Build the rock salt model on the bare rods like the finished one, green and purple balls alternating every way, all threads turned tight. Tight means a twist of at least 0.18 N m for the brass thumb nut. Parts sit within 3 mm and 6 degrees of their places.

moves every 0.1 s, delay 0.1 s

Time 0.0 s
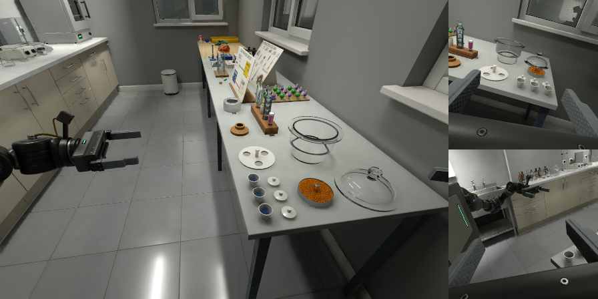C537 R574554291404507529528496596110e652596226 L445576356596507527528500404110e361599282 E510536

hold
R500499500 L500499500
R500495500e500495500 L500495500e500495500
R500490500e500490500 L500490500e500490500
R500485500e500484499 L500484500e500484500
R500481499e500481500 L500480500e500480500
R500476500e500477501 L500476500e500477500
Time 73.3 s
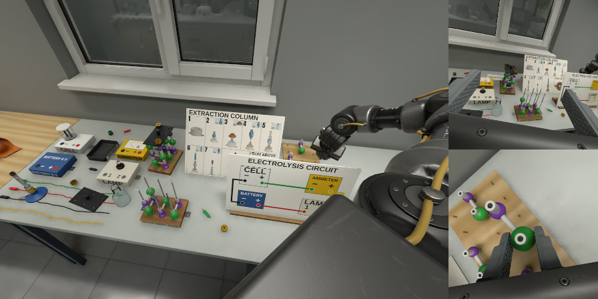C544 R605652402521585548584509447029e627557327 L368573274543507590590500457110e367596161 E462544

R461444487508467503500
R455448487509465504500
R450453486509464505500e517500464
R445458484509463506500
R440465484509464507500
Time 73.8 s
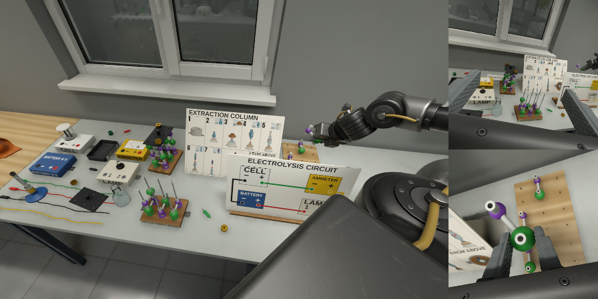C544 R584625395484577561598518503029e637555307 L368573274543507590590500457110e367596161 E462544

R436469485509465507500
R434473487509466506500e497505505
R432477487509465504500e494504515
R432480487509466502500e489502528
R432482487509466500500e483501535
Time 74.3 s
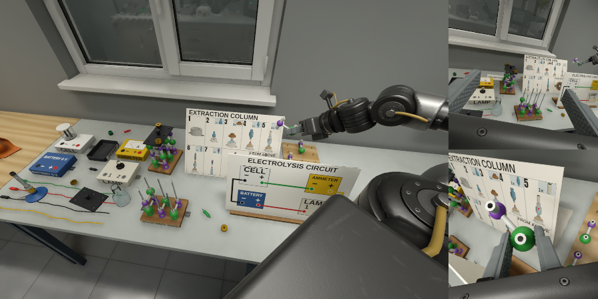C544 R552611388443566550577521561029e635556312 L368573274543507590590500457110e367596161 E462544

R433483487508466498500
R433486488508465496500
R432491487508465495500
R431495486509466495500
R432500484510468495500
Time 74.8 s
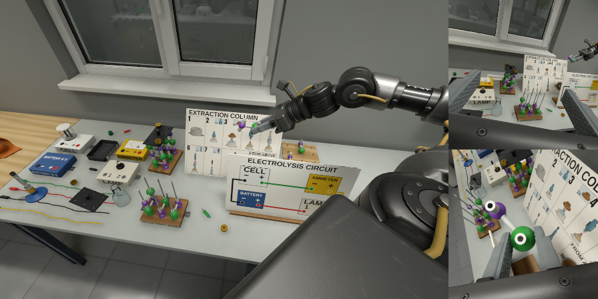C544 R522605382426564522535508594029e624555331 L368573274543507590590500457110e367596161 E462544

R435505483510470496500
R437510479510472496500
R438516476509473496500e441498540 Le500500500
R440521474507472493500
R442525473505471490500
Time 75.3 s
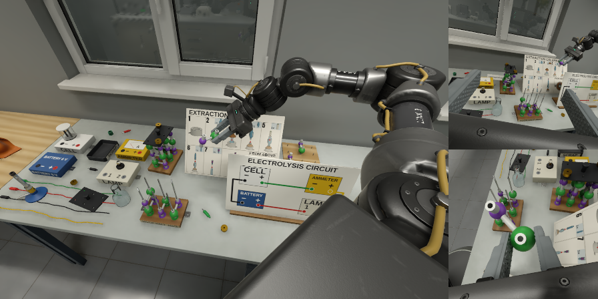C544 R489609372428569494482491598029e597555355 L368573274543507590590500457110e367596161 E462544

R446531472503469487500
R449535473501470486500
R455536476501473487500
R461534480501478489500
R474528486501485492500
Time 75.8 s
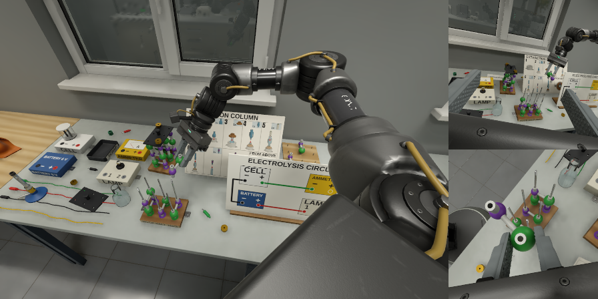C544 R460626358457583464431497573029e546554368 L368573274543507590590500457110e367596161 E462544

R486521493501493495500
R495511498
R500504499501500500500
R501500500
Re500495501
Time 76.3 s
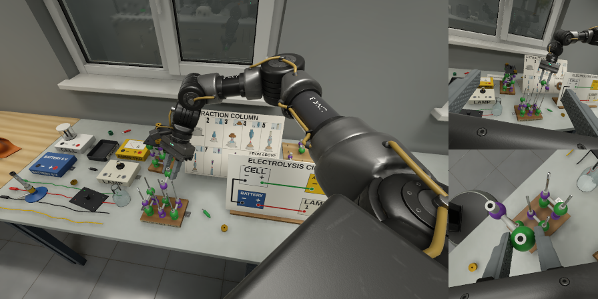C544 R454634355466586461424500566029e536556367 L368573274543507590590500457110e367596161 E462544

hold
hold
hold
R501504500499500500500
R500509500499499500500
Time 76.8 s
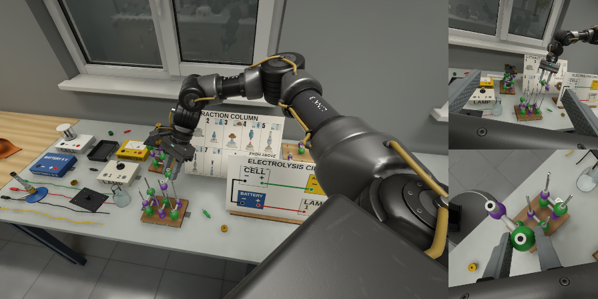C544 R454634355466586461425500566029e536555367 L368574274543507590590500457110e367596161 E462544

R500512500
R499513500
R500516500
R500522500
R501533500
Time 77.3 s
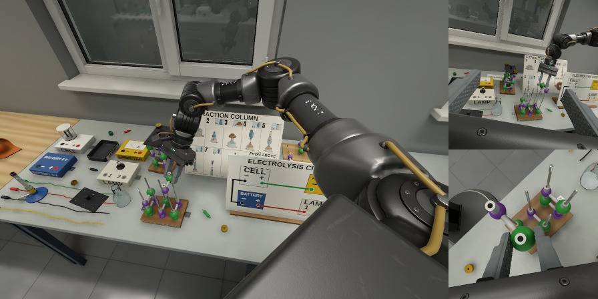C544 R454640355467585460424501565030e535559367 L368574274543507590590500457110e367596161 E462544

R500547500
R499546500
R500542500
R500533500
R500524500500500500511
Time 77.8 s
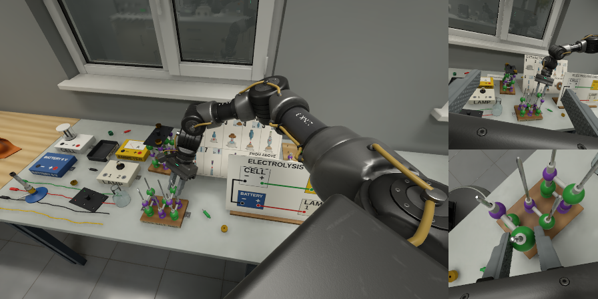C544 R454659355467585460424501565030e531570365 L368574274543507590590500457110e367596161 E462544

R500513500
R500505500
hold
hold
hold
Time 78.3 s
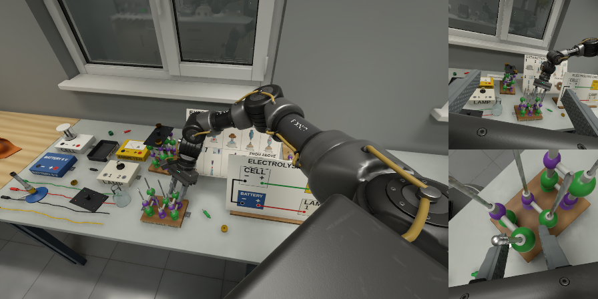C544 R454666355467585460424501565041e529574364 L368574274543507590590500457110e367596161 E462544

hold
R500487500
R500471500
R500453500
R501442500500501500500
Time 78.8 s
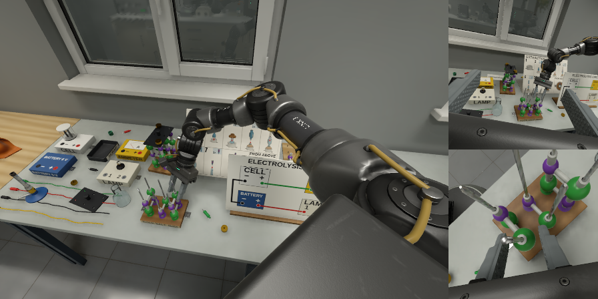C544 R454658355467585460424501565041e532568365 L368574274543507590590500457110e367596161 E462544

R504434501500504501500
R510435502499507503505
R523441506498515507500
R537448511498523511500
R548455516497528514500
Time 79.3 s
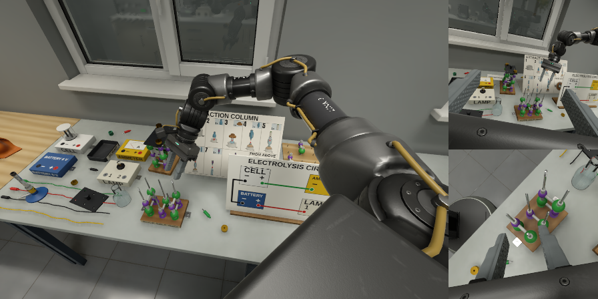C544 R460627357455583466435497576046e557555368 L368574274543507590590500457110e368596161 E462544

R553460519495531515500
R554466522494531513500
R555471524494532510500
R557479525493531508500
R560486524493531506500
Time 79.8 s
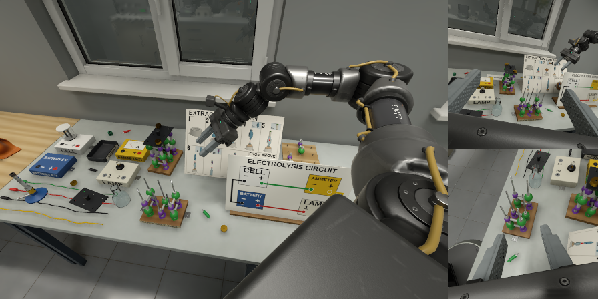C544 R487609368427568493485494599046e600556353 L368574274543507590590500457110e367596161 E462544

R564493524493531504500
R565499523493530503500
R564504522494529503500e543499454
R564508520495527502500e538500455
R564512519495525502500e532501457
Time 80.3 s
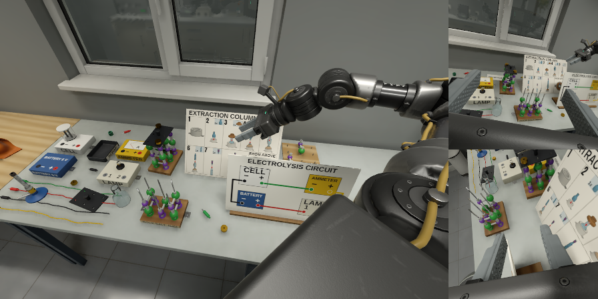C544 R516607378426564522532505594046e621555334 L368573274543507590590500457110e367596161 E462544

R563515519496523501500e526500461
R563519521497521501500e519500465
R562522521498519501500e517500470
R560524523499516500500e512500477
R557525525500514500500e508501485
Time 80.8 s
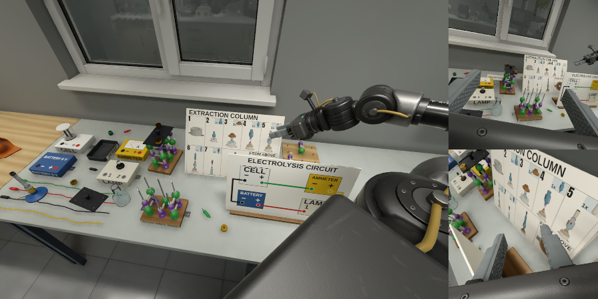C544 R551616389439564546568513572046e635555312 L368573274543507590590500457110e367596161 E462544

R553529529500513499500e502502496
R550533532498514498500e496504506
R545537536496515495500
R541540538494516494500
R535544539492518492500
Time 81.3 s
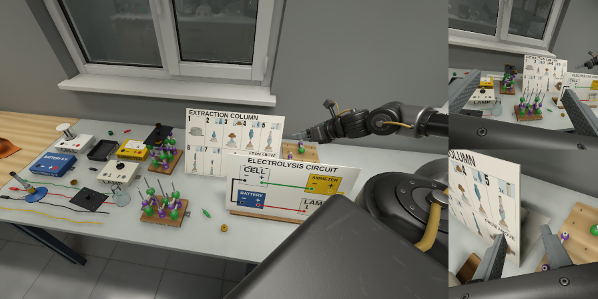C544 R577632405454568557584512553046e633556317 L368573274543507590590500457110e367596161 E462544

R532546540490520491500
R530548540490522490500
R528548539490522491500
R525547536491521492500
R521543531493518493500
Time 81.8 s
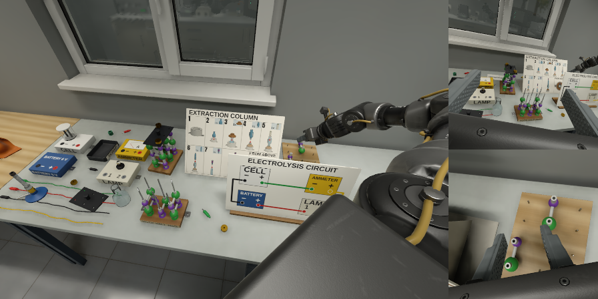C544 R592653423482581556597506523046e620559336 L368573274543507590590500457110e367596161 E462544

R514535520496512495500
R506524510498507497500
R502513502
hold
hold
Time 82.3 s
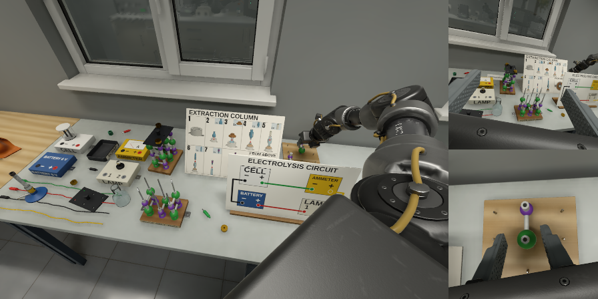C544 R599669432498586551600500504046e604568349 L368573274543507590590500457110e367596161 E462544

hold
hold
hold
R499511500
R499523500
R500528500
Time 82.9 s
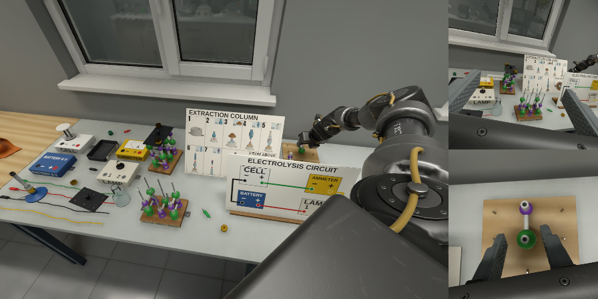C544 R598671432498586551600500504046e602571351 L368573274543507590590500457110e367596161 E462544

R500523500
R500514500
hold
hold
R499499500500500500479
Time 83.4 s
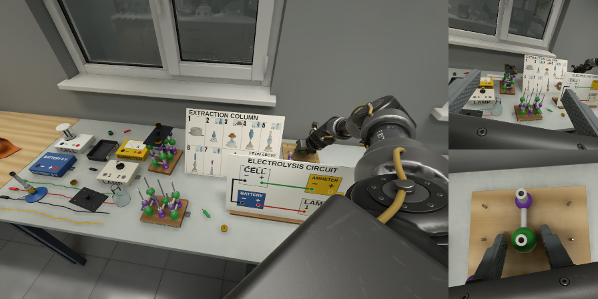C544 R598680432498586551600500504046e598575351 L368573274543507590590500457110e367596161 E462544

hold
hold
R501500500
hold
hold
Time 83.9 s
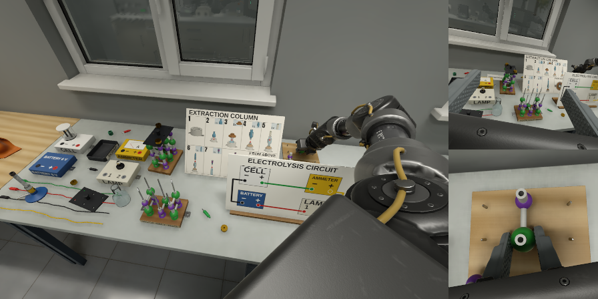C544 R598679432498586551600500504030e598575351 L368573274543507590590500457110e367596161 E462544

hold
R500492500500500500504
R500481500
R500467500
R498455498
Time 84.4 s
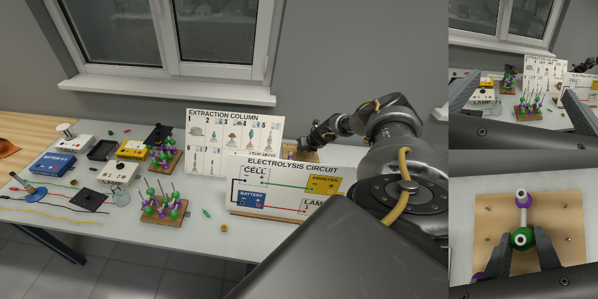C544 R598673432498586551600500504030e602570350 L368573273543507590590500457110e367596161 E462544

R493445492502498502500
R487440484503495503500
R483440477504493505500
R480441474505492506500
R479442473506492506500e535495456
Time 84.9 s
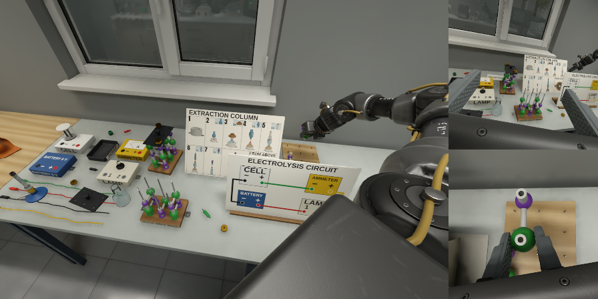C544 R593647426491583555599504510030e617559339 L368573274543507590590500457110e367596161 E462544

R478441472507492505500e530500458
R476443473507492505500e525504462
R473444473508493506500
R466450472508494506500
R458455472509495506500
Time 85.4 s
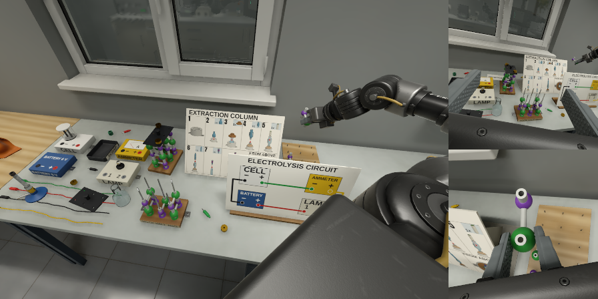C544 R579616410475572564596511525030e633559316 L368573274543507590590500457110e367596161 E462544

R449468474508495506500
R442479475507494507500e499503502
R436490477506493507500e495504512
R435496479505492507500
R434501481504490507500
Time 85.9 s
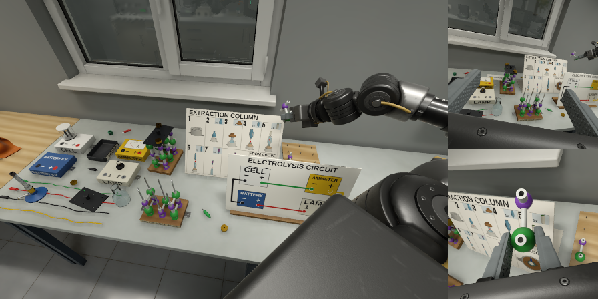C544 R550606398461561569591518536030e632559319 L368573274543507590590500457110e367596161 E462544

R434502482503490507500
R434502483501490507500
R434502483500490506500
R434502483499490504500
R434502482498491503500
